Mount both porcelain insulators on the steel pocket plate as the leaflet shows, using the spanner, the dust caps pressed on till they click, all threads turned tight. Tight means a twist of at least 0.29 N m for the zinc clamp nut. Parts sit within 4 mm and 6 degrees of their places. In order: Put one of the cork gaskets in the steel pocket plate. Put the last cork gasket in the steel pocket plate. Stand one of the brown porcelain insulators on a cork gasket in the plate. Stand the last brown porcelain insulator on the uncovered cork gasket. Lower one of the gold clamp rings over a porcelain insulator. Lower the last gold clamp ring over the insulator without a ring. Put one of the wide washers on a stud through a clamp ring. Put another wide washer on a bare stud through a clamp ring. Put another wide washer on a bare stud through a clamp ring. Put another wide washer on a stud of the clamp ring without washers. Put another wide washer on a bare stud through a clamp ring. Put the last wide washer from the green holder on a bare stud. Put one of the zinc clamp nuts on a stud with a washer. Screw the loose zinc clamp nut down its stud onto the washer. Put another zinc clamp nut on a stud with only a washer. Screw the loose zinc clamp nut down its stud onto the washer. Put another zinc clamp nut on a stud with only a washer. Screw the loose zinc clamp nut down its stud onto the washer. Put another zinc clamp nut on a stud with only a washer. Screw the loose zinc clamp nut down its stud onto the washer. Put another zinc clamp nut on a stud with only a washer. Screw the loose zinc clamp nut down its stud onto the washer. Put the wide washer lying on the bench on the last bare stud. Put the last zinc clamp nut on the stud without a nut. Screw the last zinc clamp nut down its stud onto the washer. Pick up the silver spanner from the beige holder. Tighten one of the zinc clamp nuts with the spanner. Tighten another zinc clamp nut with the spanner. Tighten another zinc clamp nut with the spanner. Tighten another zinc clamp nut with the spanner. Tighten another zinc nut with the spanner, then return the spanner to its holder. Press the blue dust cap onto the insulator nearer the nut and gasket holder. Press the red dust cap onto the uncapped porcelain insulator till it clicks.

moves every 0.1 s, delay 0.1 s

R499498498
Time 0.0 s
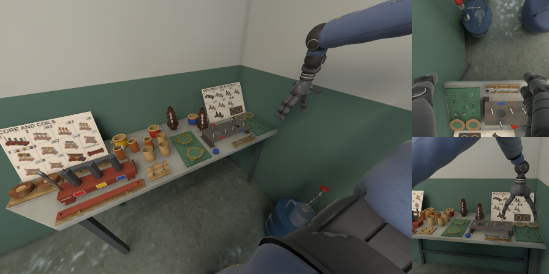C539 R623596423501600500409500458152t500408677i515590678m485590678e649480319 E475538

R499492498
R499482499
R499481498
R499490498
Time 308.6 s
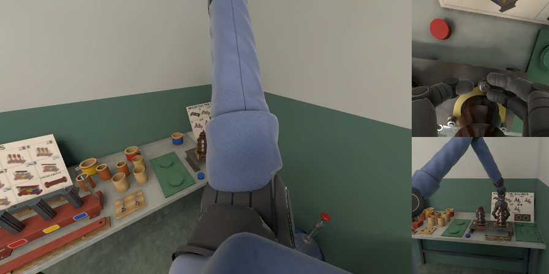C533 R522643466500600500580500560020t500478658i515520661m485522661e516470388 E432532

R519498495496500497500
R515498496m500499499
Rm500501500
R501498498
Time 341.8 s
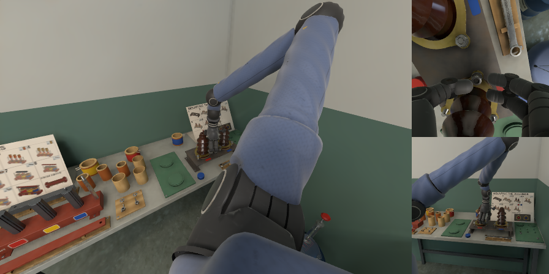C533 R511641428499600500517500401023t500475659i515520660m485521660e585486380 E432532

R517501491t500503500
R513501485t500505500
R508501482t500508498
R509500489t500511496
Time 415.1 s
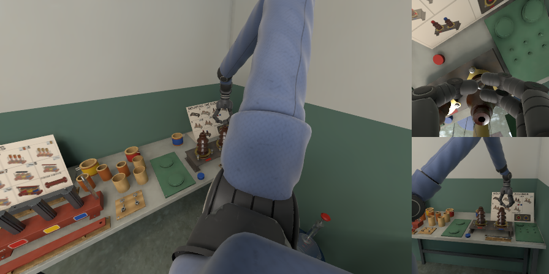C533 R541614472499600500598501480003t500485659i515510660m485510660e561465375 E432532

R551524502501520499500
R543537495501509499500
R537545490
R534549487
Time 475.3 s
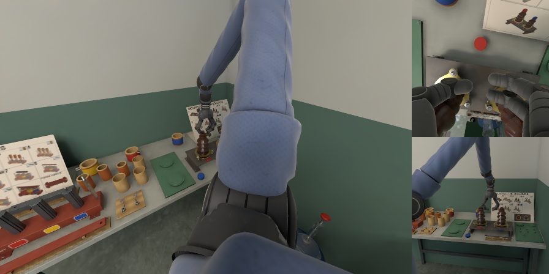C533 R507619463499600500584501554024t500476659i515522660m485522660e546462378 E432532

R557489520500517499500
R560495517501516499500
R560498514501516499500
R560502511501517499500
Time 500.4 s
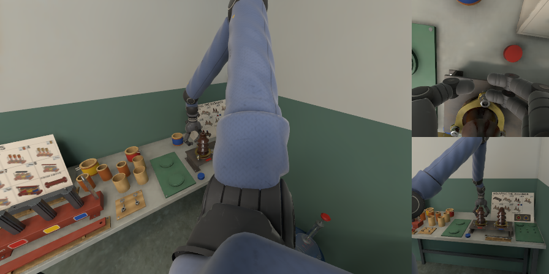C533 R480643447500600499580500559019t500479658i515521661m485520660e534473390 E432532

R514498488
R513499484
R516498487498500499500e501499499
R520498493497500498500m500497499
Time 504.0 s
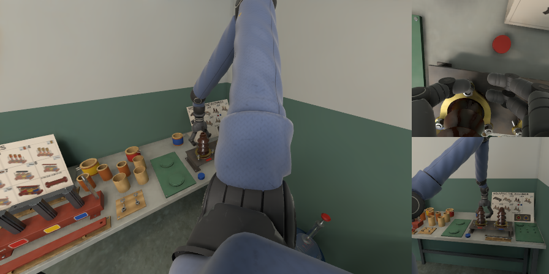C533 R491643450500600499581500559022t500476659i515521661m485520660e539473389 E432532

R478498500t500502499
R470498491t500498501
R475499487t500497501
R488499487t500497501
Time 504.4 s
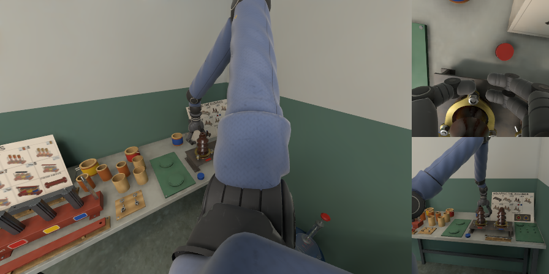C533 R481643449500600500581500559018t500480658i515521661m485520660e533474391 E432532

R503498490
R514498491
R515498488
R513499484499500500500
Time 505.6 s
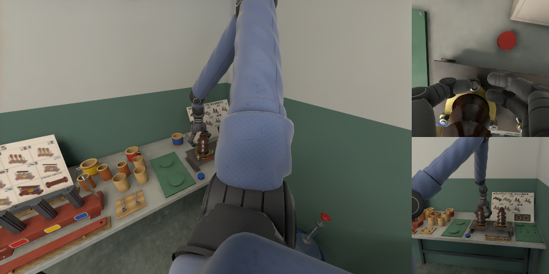C532 R489643448500600499580501560026t500472661i515521661m485520660e539473389 E432532

R507500511t500510496
R495499508t500509497
R478498499t500503499
R470498490t500498500e481505507
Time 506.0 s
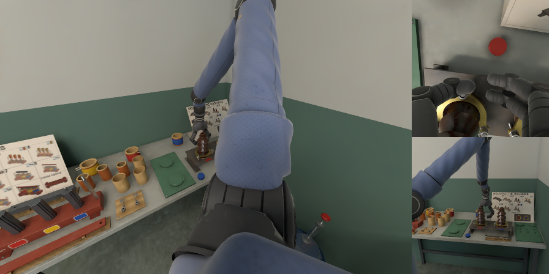C533 R486643451500600499581501559016t500482658i515521661m485520660e536474390 E432532

R475499487t500497501
R488499488t500497501
R504498490
R514498491
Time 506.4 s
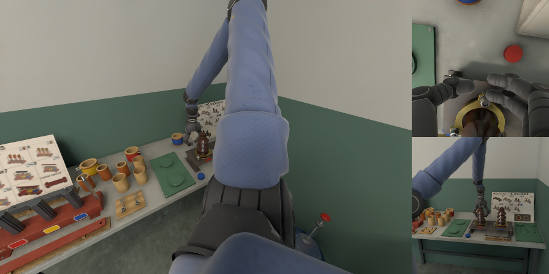C533 R481643447500600500581500559020t500478658i515521661m485520660e534473390 E432532

R514498488
R512499484
R516498487498500499500
R521498493496500497500m500497499
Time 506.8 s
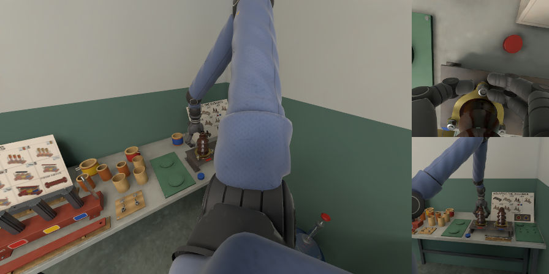C533 R486643443500600500580500560021t500478658i515521661m485522660e537471388 E432532

R513499501499500499500
R501499508503500502500
R498499513
R500500517t500503499
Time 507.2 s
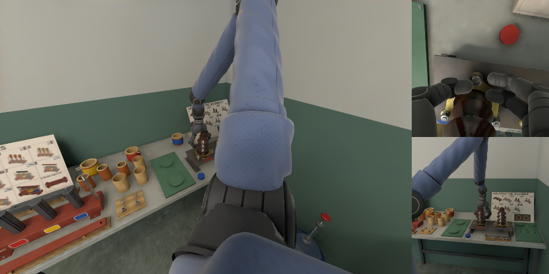C532 R489643445500600500580500560024t500474660i515521661m485520660e539472388 E432532

R507501515t500505498
R512500512t500508497
R507499510t500510496
R495499508t500509497
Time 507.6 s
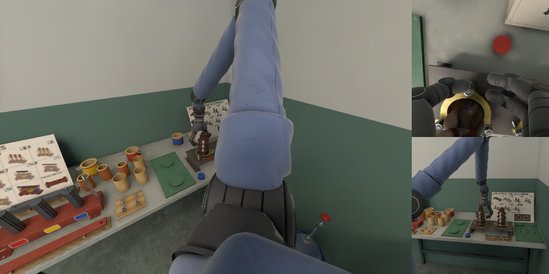C533 R491643450500600499581500559021t500477658i515521661m485520660e539473389 E432532

R478499500t500502500
R470499490t500498501
R476498487
R488498488t500497501
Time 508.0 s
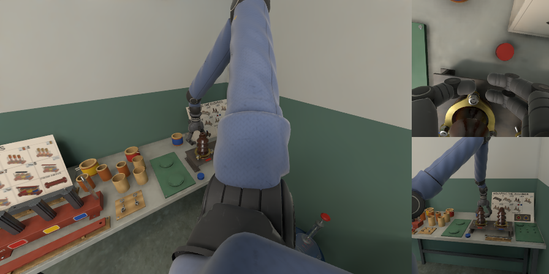C533 R481643449501600500580500559018t500480658i515521661m485520660e533474391 E432532

R503498490
R514498491
R515498488
R513500483m500499500
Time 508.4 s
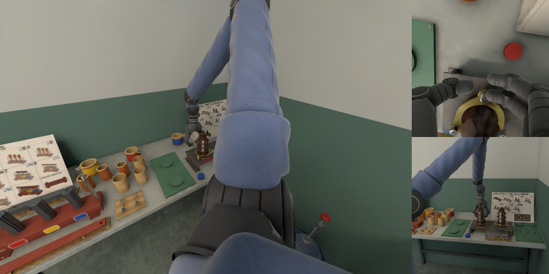C533 R484643445500600500580500560021t500478658i515521661m485523660e536473389 E432532

R511498489
R510498495
R507499499
hold
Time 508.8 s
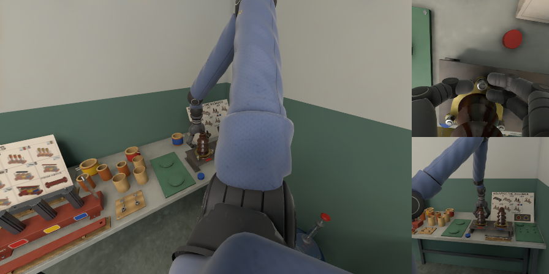C533 R488643443500600500580500560020t500478658i515521661m485521660e538472388 E432532

hold
hold
R507497496498500499500
R511497495497500498500
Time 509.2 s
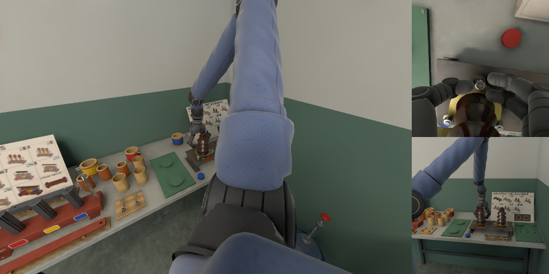C533 R489643442501600498580500560020t500478658i515521661m485521660e539471388 E432532

R506498501500500500500
R500499507503500502500
R498500513
R500500516t500503499
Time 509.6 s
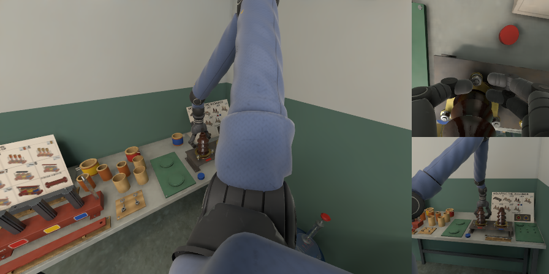C532 R489643445500600500580501560024t500474660i515521661m485521660e539472389 E432532

R507501515t500505499
R512500512t500508498
R507500510t500510496
R495500508t500509497
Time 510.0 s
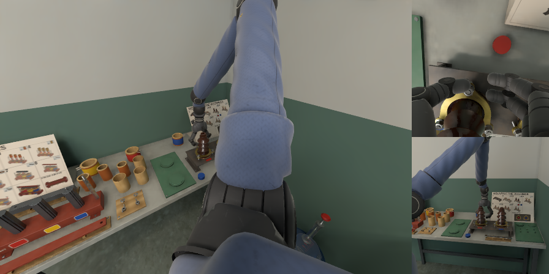C533 R491643450500600499581501559021t500477659i515521661m485521660e540474389 E432532

R478499500t500502499
R470498490t500498501
R475498486
R489498488t500497501
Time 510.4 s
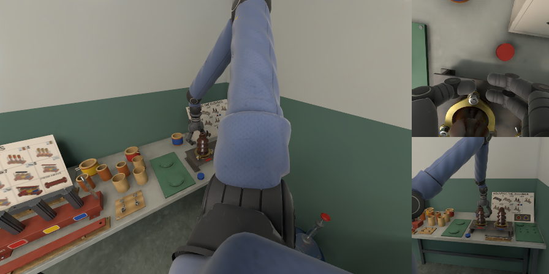C533 R481643449500600500580500560019t500480658i515521661m485521660e534475391 E432532

R504498490
R514498491e505500499
R515499488
R513500483
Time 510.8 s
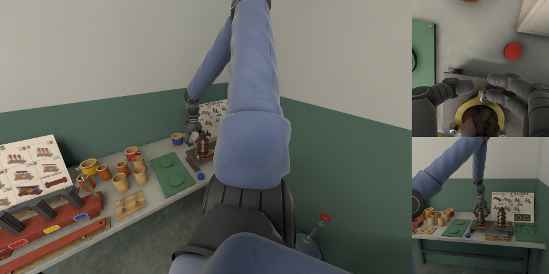C533 R483643446500600500580500560021t500478658i515521661m485523661e536473389 E432532

R510498489
R510498495
R507499499
hold
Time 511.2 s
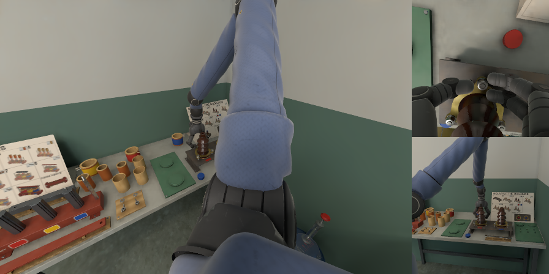C533 R487643443500600500580500560020t500478658i515521661m485521660e539472388 E432532

hold
hold
R507497497498500498500
R512497496497500497500
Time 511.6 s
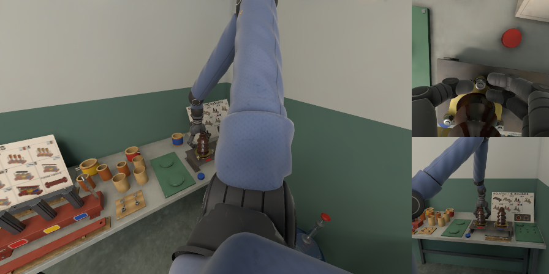C533 R488643442500600499580500560020t500478658i515521661m485521660e538471388 E432532

R506498501500500500500
R499499507502500502500
R498499513502500502500t500502499
R500500516t500503499
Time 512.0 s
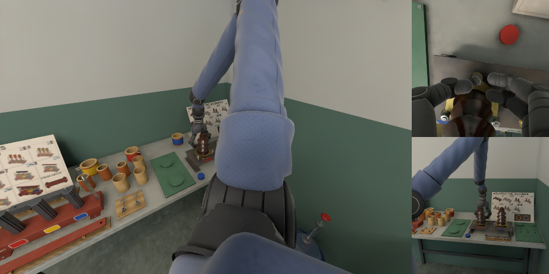C533 R489643444500600499580501560023t500475659i515521661m485521660e539472388 E432532

R507500514
R512500512t500508497
R507500511t500511496
R495500508t500509497
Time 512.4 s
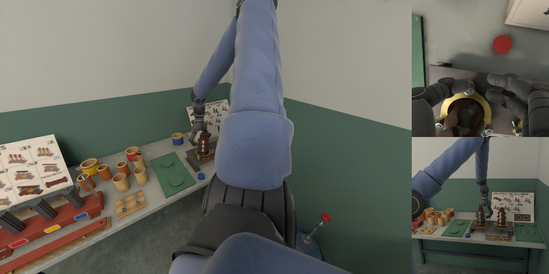C533 R491643451500600499581501559020t500479658i515521661m485521660e539474389 E432532

R478499500t500502500
R470498490t500498501
R475498486t500497501
R489498488
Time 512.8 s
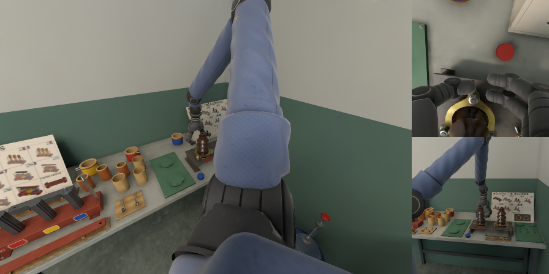C533 R481643449500600500580500560019t500479658i515521661m485521660e534475391 E432532

R504498490
R514498491
R514499488
R512500484
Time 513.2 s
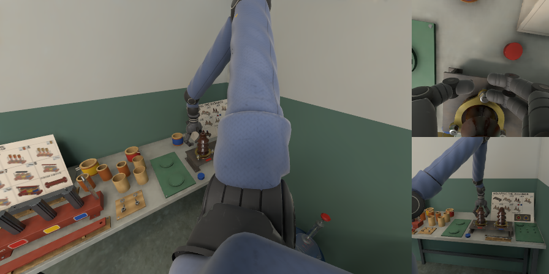C533 R483643446500600500580500560021t500479658i515521661m485523661e537473389 E432532

R510498489
R510498495m500497499
R507499499
R503499500
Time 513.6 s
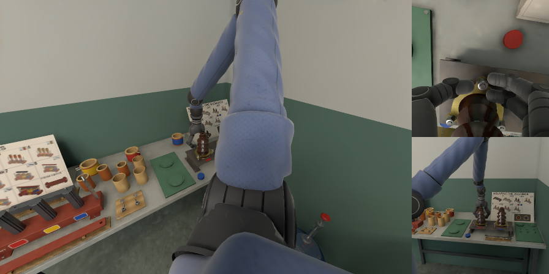C533 R487643443500600500580500560020t500479658i515521661m485520660e539472388 E432532

Rm500500501
hold
R501498498
R506497496498500498500
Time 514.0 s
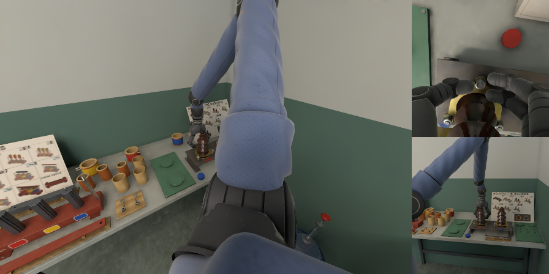C533 R488643443500600500580500560020t500478658i515521661m485520661e539472388 E432532

R510497495497500497500m500500499
R507498496
hold
hold
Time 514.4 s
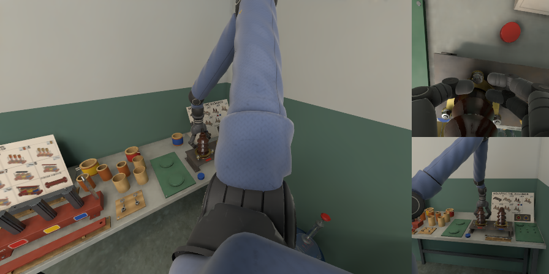C533 R490643441502600497580500560020t500478659i515521661m485520660e538471388 E432532

hold
R501499500
R501499502
R500499504501500501500t500501500
R499498505502500501500
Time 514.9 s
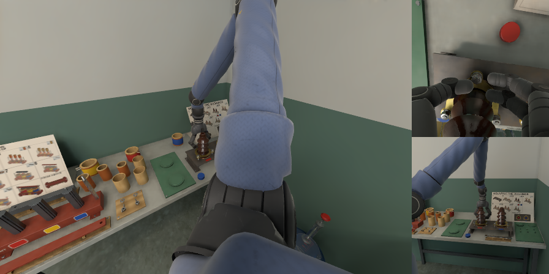C533 R490643442502600497580500560022t500476659i515521661m485520660e539472388 E432532

R499498505502500501500
R498499506502501501500t500503499
R498500506t500504499
R499500506501500501500
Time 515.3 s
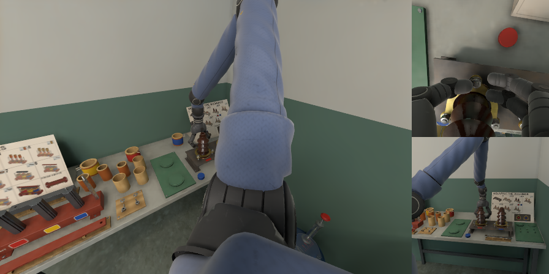C533 R489643445501600499580500559022t500476659i515521661m485520660e539472389 E432532

R501499506
R502499506t500505498
R503499506t500507497
R504499506
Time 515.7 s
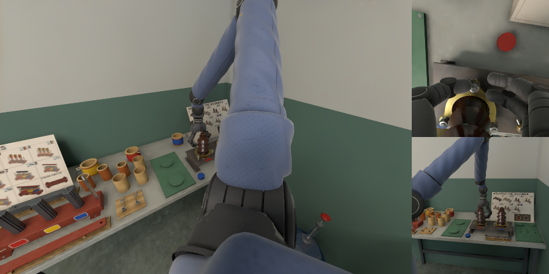C533 R488643447500600499580501559024t500474661i515521661m485520660e539473389 E432532

R506499505t500509496
R507499504t500510495
R508499502
hold
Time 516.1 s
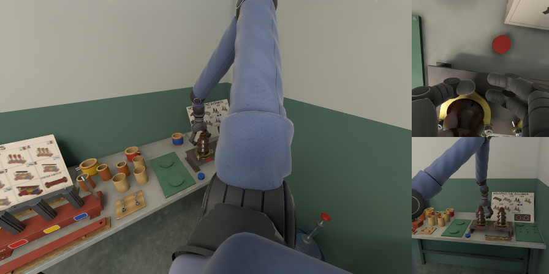C533 R491643449500600499581500559015t500483656i515521661m485520660e539473389 E432532

Rt500500501
Rt500496502
Rt500495502
Rt500495502
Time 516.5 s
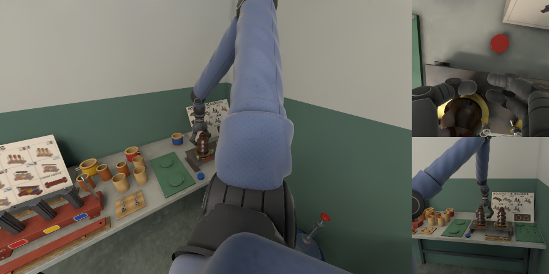C533 R491643449500600500580500559017t500481657i515521661m485520660e539473389 E432532

Rt500495502
R496499501
R490499504t500494503
R480499499t500497501
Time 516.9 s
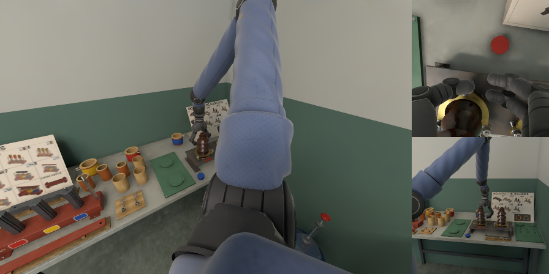C533 R487643451500600500580500559022t500476659i515521661m485520660e538474390 E432532

R468498489t500501500
R472498487
R488498492
hold
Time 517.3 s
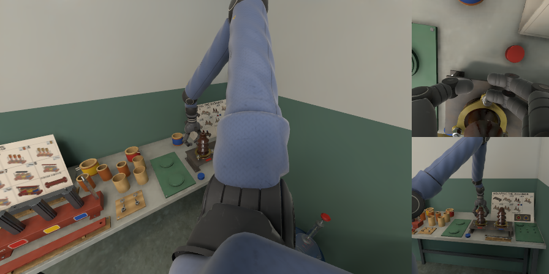C533 R479643447501600500580500559020t500478659i515521661m485520660e534475391 E432532

hold
hold
R501498498
R504498497
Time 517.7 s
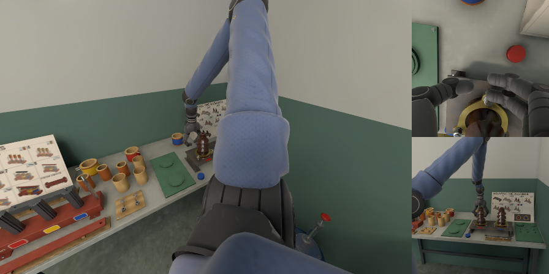C533 R479643447500600500580500559020t500478659i515521661m485520660e534475391 E432532

R506498497
R506498497
R506499498e498502502
R507499498m500501501
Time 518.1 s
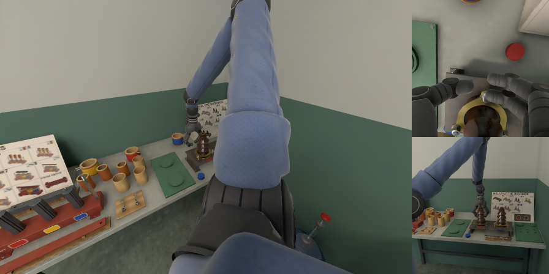C533 R481643447500600500580500560019t500478659i515521661m485518659e535474390 E432532

R508499497
R509499495m500503502
R510499494m500505503
R501498498500500500500
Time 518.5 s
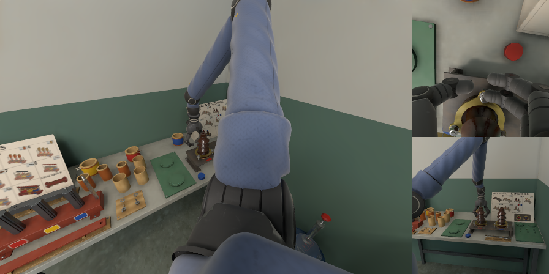C533 R482643446499600500580500560018t500478659i515521661m485516658e536473389 E432532

R501498498m500508503
Rm500507503
hold
Rm500501500
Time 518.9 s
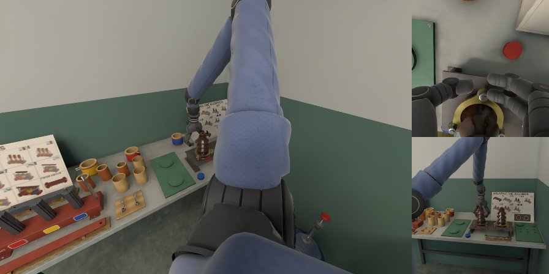C533 R482643447500600500580500560022t500478659i515521661m485524662e535474390 E432532

R499499500m500498499
R500499501m500497499
R499499506500501499500m500497499
R499500508
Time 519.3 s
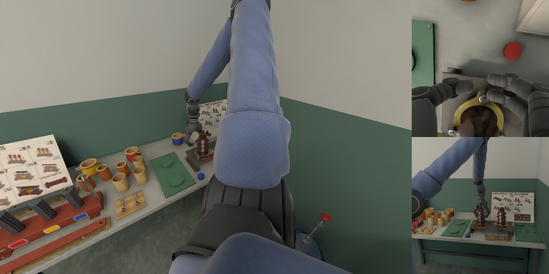C533 R481643449500600500581500559021t500478659i515521661m485521661e534474391 E432532

R507500498
R515498487
R515497482
R511498484
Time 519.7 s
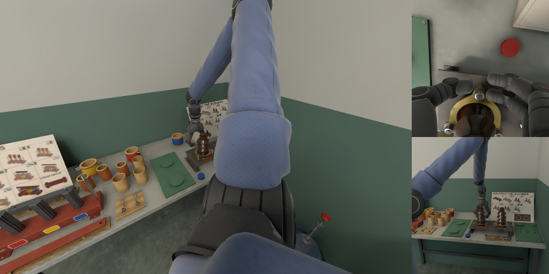C533 R486644444500600500581500559020t500478659i515521661m485521661e537473389 E432532

R506498491
R502499497
hold
hold
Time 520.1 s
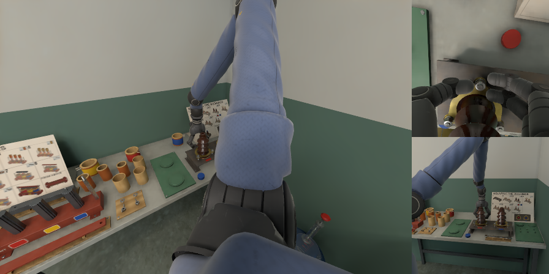C533 R487644443500600500581500559020t500478659i515521661m485521661e538472388 E432532

R500490498
R500480498
R500468498
R501459498e512487486
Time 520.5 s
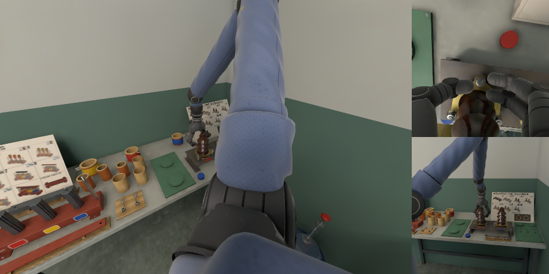C533 R487634443500600500581500559020t500478659i515521661m485521661e539467384 E432532

R500455499e523492487
R500457499500500500500e529499491
R501466500e520500495
R500477499e506498497
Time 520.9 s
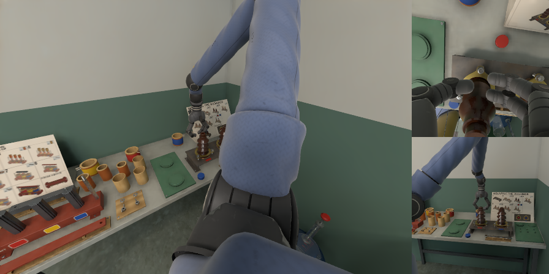C533 R487618443500600500581500559020t500478659i515521661m485521661e550464378 E432532

R499489499
hold
hold
hold
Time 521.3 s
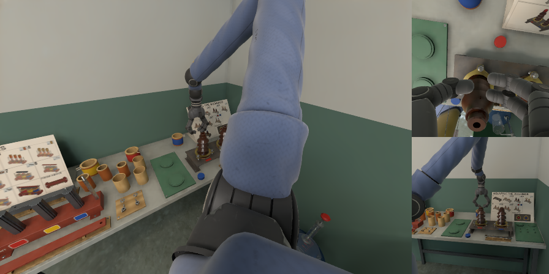C533 R487616443501600500581500559020t500478659i515521661m485521661e550462377 E432532

hold
Rt500492508i500508507m500508507
Rt500473518i500529518m500529518
Rt500450519i500547518m500547518
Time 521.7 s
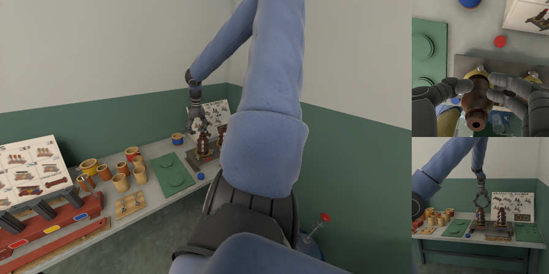C533 R487616443501600500581500559056t500460673i515539675m485539675e550462377 E432532

Rt500445510i500553510m500554510
Rt500463501i500537501
Rt500479497i500519498m500519498
Rt500490497i500511497m500510497
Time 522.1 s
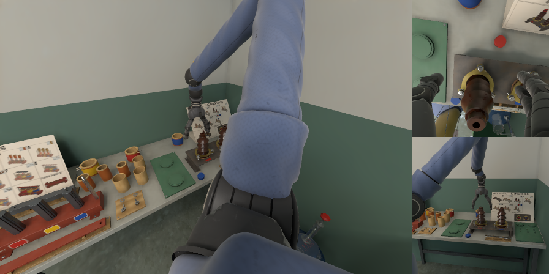C533 R487616443501600500581500559148t500413678i515584680m485584680e550462377 E432532

hold
Rt500503499i500498499m500498499
R501494499t500512500i500488500m500488500e504505503
R501488499t500513500i500488500m500488500e510506502
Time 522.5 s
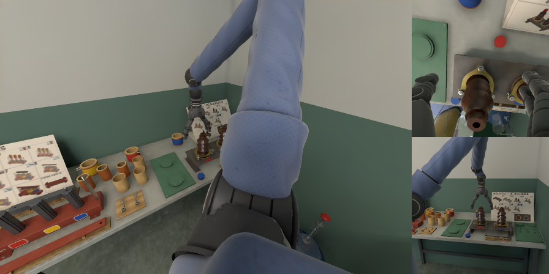C533 R487615443500600500581500559140t500417677i515580679m485580679e551463376 E432532

R502481498500502500500t500511500i500489500m500489500e514506501
R503476499500506500500t500507500i500489500m500489500e512502498
R505475500500518500500t500505500i500489500m500489500
R508478500500530500500t500505500i500489500m500489500
